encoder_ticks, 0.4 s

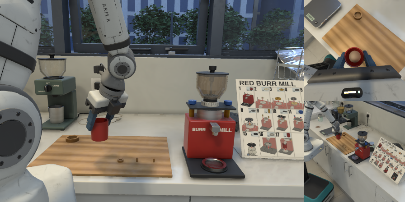R joints -46 16 135 61 32 -123, 263 358 942, -21 46 -86, 91 41 0, 54. Torso joints 496. Base. Camera 154 -308 1158, 39 90 -21, 92 -39 2
1529,2227,3588,2747,2416,648,54,496,0,0,2048

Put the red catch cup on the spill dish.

1674,2232,3580,2764,2396,667,43,496,0,0,2048
